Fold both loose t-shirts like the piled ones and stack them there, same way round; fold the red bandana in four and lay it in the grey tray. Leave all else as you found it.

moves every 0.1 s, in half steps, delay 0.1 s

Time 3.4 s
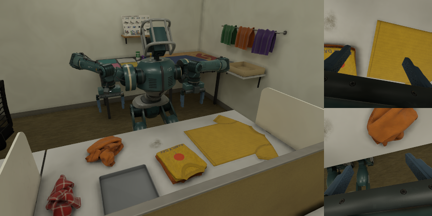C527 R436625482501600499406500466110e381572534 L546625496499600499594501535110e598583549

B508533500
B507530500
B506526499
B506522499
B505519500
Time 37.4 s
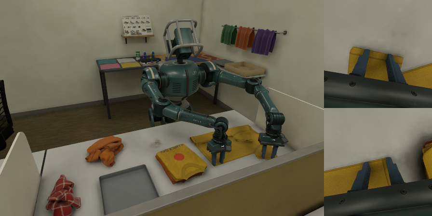C527 R572678434503600492407500464034e502615470 L640677444497598482401500516036e641609527

L500510500
R499508498500500500503
hold
L500508500
R500508500501500502493 L500508500503502501495
R503508501
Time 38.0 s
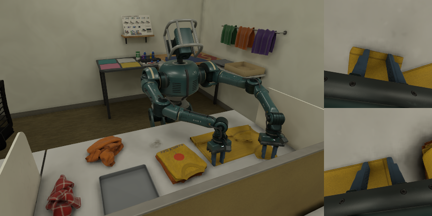C527 R572678434504600491407500464037e502615469 L640677444497598482401500516035e641609527

R503508501500500500490 L498508501500500500495
L498510501
R500508500500500500495 L500510500500500500496
R503508501 L500508500
R503510501501500502496 L500508500503500501496
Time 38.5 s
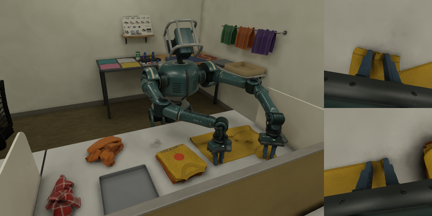C527 R572678434504600491407500464022e502615470 L640677444497598482401500517023e641609527

R503508501
R503508501502502499496 L498510501500500500495
hold
R503508501500500500496 L500510500500500500496
L500508500
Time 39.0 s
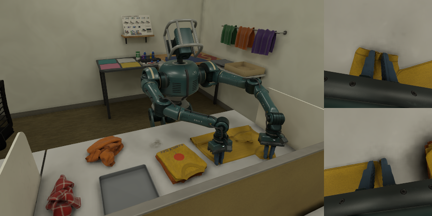C527 R573678434504600492407501464012e503616470 L640677444497598482401500516012e641609527

R503508501501500502497 L500508500502500499497
R503510503 L500510500
R503508503500500500497 L500510500501500502497
hold
R503508501
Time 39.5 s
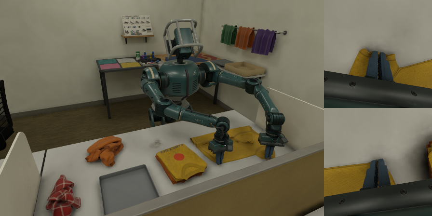C527 R574678435503600491407500464004e504616470 L640677444497598482401500516003e641609527

L501508502
R503510501
R503508501502500499490
L500510500
hold
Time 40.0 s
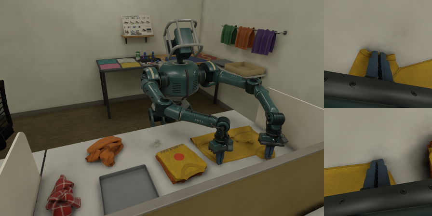C527 R574678435503600492407500464003e504616470 L640677444497598482401500516003e641609527

hold
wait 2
Re498504501 Le493484494
Le490470491
Le488470488
L503510501e489476490
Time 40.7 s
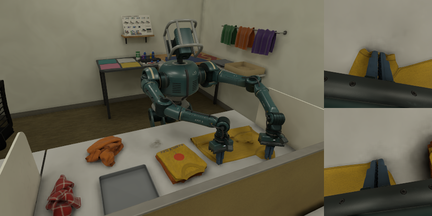C527 R574678435504600492407500464003e504616470 L639677444497598482401500516003e640606526

Le488476492
Le484474488
Le482474488
Le484482489
hold
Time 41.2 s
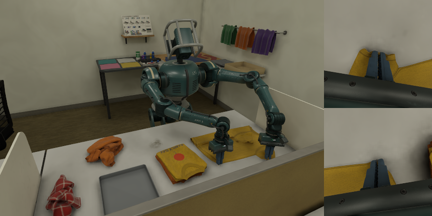C527 R574678435504600492407500464003e504616470 L639677443497598482401500516003e636598523

hold
hold
R501504502498500501500 L503500503499496498500
R501496502 L502490504497492497500
R499488503495500498500 L500474504495488498500e517480519
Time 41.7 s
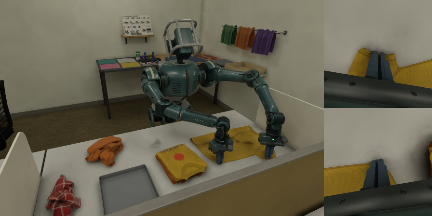C527 R574678435503600491407500464003e504616470 L640677444497598482401500515003e636596523

R497480503492500497500 L499462507495486498500e520476526
R496478506492500497500 L498458510493484499500e525476531
R496478506495500498500 L495462513493484499500e523474531
R497480508495500498500 L493464518493484499500e523474531
R495480509493500499500 L492464521493484499500e524478533
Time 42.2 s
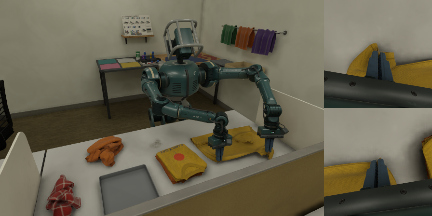C527 R574673436506599485407500464003e500613469 L639667447502597476400502501003e641590530

R494482511493500499500 L491466524493484499500e525482537
R494482511493500499500 L490468526493484499500e525486537
R495484513494498496500 L490470531493484499500e525490537
R494486516494498496500 L490474533493484499500e525496537
R492488517495500498500 L489478534493486499500e523496538
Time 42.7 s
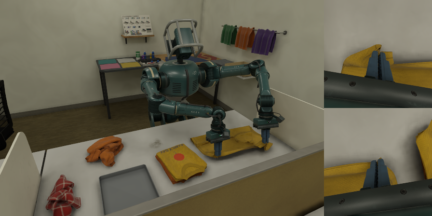C527 R573668439508598479407500464003e495610467 L637659453507595470401503487003e648585539

R492490517493500499500 L487480534494486501500e519490538
R492492517493500499500 L486484537492484501500e519494538
R492492517493500499500 L487486539492484501500e521504537
R490494517495500498500 L487490539492484501500e520504535
R490496517494500496500 L487492541494484501500
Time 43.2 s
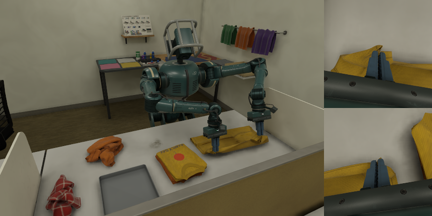C527 R570665444510596473407499464003e491608467 L633654463512593464404501472003e653584550

R493498518492500497500 L485496540494486501500
R491502519493500499500 L486500541492486501500
R491502519493500499500 L487504539492484501500
R493502518495500498500 L487508539492484501500
R492506517495500498500 L487512539492484501500e516524526
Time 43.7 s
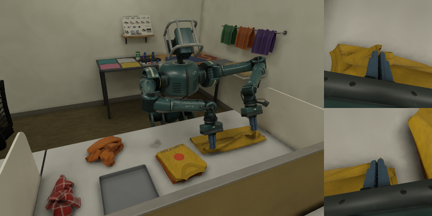C527 R568665449512593466407499464003e487607466 L629653474516590459409498459003e657584558

R492508517492500497500 L488514538492484501500
R492510517492500497500 L488518536492486501500
R494510516495500498500 L488518532493486503500
R493512514495500498500 L490522531493484503500
R494514511493500499500 L491526528492484501500
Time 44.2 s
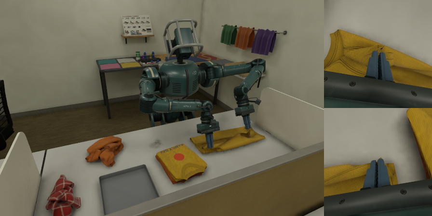C527 R566667453514591461407499464003e485608466 L626657483520587455416492447003e660589564

R494514511492498497500 L492528526492486501500
R496516511492498497500e497500499 L493530523491486504500e504510505
R495516509493500499500 L494532520491486504500e506520504
R497516508493500499500 L494534516491486504500e504534498
R498518505495500498500 L495536513491486504500e503542497
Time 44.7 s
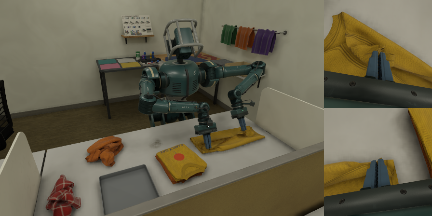C527 R565671456516588455407498464003e484609466 L624665490525583451424485437003e662593565

R497518503494500496500 L497534508491486504500e502536495
R498516501495500498500 L498530505493488503500
R499514503495500498500 L499524503495490502500
R501508502 L499514503
R500504500
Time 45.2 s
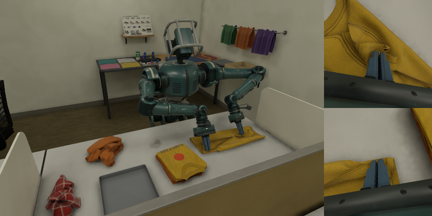C527 R565675457518585450407499464003e484612466 L623673491528581448431479430003e662601564

L500500500
hold
L500498500
R499492498503500501500 L499484498500504500500
R499484498505500502500 L500470496502506499500
R500478496505500502500 L501462493505510498500
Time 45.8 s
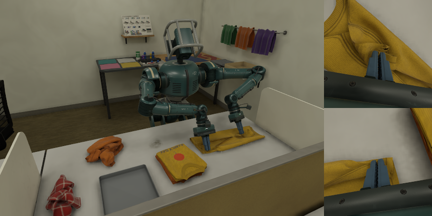C527 R564675457518585451407499464003e483612466 L623672491527581448431479431003e663601565

R502478495505500502500 L502462490509514496500
R504478494506500504500 L503462488510514498500
R504478494508500503500 L504462485510514498500e497472503
R505478491507500501500 L507464482509514496500e495472498
R504480489507500501500 L508466479509514496500
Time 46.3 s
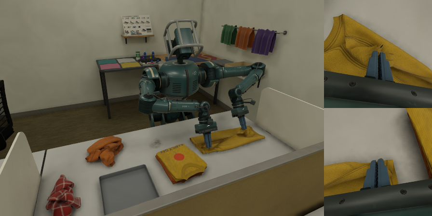C527 R565668455516589456407499464003e483609466 L624661488523584451422486439003e662595567

R505482487505500502500 L509470476509514496500
R505484487506500504500 L509470472507516497500
R507486486508500503500 L510474469508516499500
R509486485507500501500 L511478466508514499500
R508488483505500502500 L512480464508514499500
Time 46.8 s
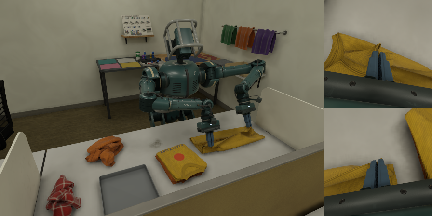C527 R566664452514591462407499464003e484607466 L626654482520587455415492448003e661591565

R508490483506500504500 L514482463507516497500
R508492483508500503500 L514488463507516497500
R507494482507500501500 L513492461508516499500e488488473
R507498482505500502500 L513494461508514499500
R507500482505500502500 L514496459508514499500
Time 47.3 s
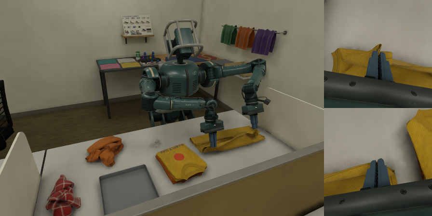C527 R569662447512594468407500464003e487606466 L630649471515590460408498462003e658588559

R509502481508500503500 L514504459508516499500
R509504481508500503500e519496503 L514506459508516499500
R509506481505500502500 L515510460508516499500
R509506481505500502500 L513512461508516499500
R508510483507500501500 L513516461506516499500
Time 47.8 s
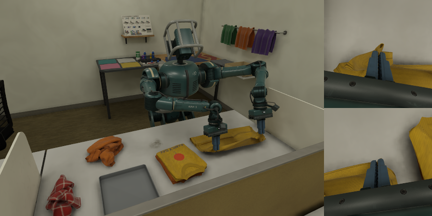C527 R571663442510596474407500464003e491606467 L634651460510593465403501475003e655589550

R506512484508500503500 L512520464506516499500
R508514483506500504500 L513524466507516501500e484512463
R508514483505500502500 L511526466507516501500
R507518486505500502500 L512530468506514499500
R505520487507500501500 L509534472506514499500
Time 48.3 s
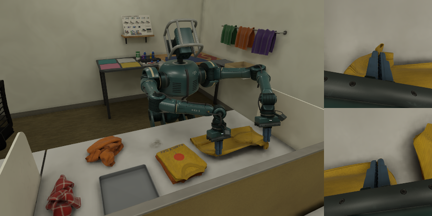C527 R573665438507598479407500464003e496608468 L637656451505595470401502488003e650592540

R505520487508500503500 L508534474507516501500
R506520489508500503500 L507536477507516501500
R505522491505500502500 L508540479507516501500
R503524492505500502500 L506542484507516501500
R501524493505500502500 L503540488507516501500
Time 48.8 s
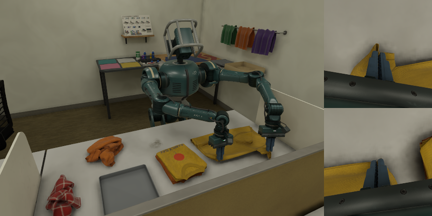C527 R574672435505599487407500464003e501611469 L639667444500597477400501504003e645600532

R500524496508500503500 L502540490505516502500
R495520494 L500536496504514500500
R490514491503500503500 L501528502504510500500
R489506496 L499514503
R496502500 L500504500502502499500
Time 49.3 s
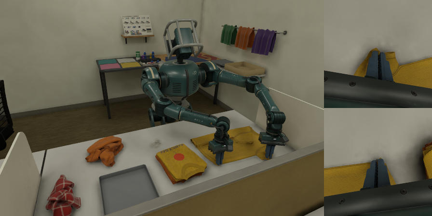C527 R573677433503600492407500464003e504615470 L640676443497598482401500516003e641606527

hold
hold
hold
R500504500 L500504500
R501506497502500499510 L500508500500500500508
R500504496502500499509
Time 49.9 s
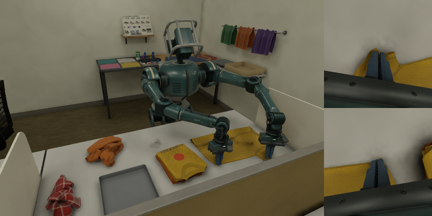C527 R573678433503600492407499464003e504615470 L640676443497598483401500517005e640607526

R498502496500498500515 L502502499500500500512
hold
hold
R499500498
R499500498500502500511 L500502500500500500510
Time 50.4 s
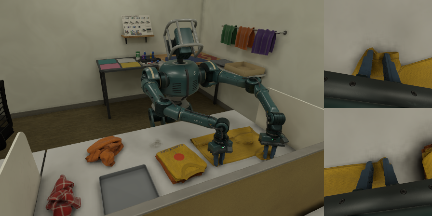C527 R572678433503600492407500463021e504615470 L640677443497598483401500517021e640607526

hold
R498500501500500500500
hold
hold
hold
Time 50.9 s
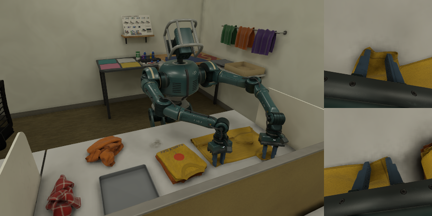C527 R572678433503600492407500464032e503615470 L640677443497598483401500517031e640607526

hold
hold
hold
hold
hold
hold
hold
hold
hold
hold
hold
hold
hold
hold
hold
hold
hold
hold
hold
hold
hold
hold
hold
hold
hold
hold
hold
hold
hold
hold
hold
hold
hold
hold
hold
hold
hold
hold
hold
hold
hold
hold
hold
hold
R499500498500500500508 L500502500500500500509
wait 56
R500500500 L500500500501502502500
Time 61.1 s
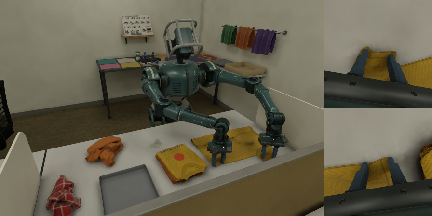C527 R572678432503600492407500464040e503615470 L640677443497598483401500517040e640607526

R501490502501494502500 L501492502501508502500
R500480504503486501500 L500480504503514501500
R500472509503478501500 L499470507504522500500
R500472509503474501500 L499470507506528499500
R501480506503470501500 L499482507505532498500
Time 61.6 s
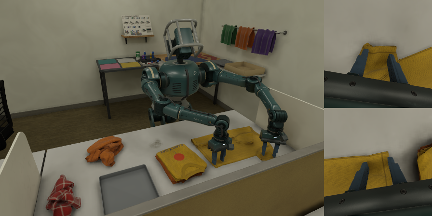C527 R572673434503600494412500453040e503614470 L640672444495599486404499529040e640606526

R498492505501468502500 L501494506503532497500
R498500505501468502500 L500500504501532497500
R498500505501468502500 L500500504501530497500
R498500505501468502500e499496498 L501500506501530497500
R498500505501468502497 L501500506501532497497
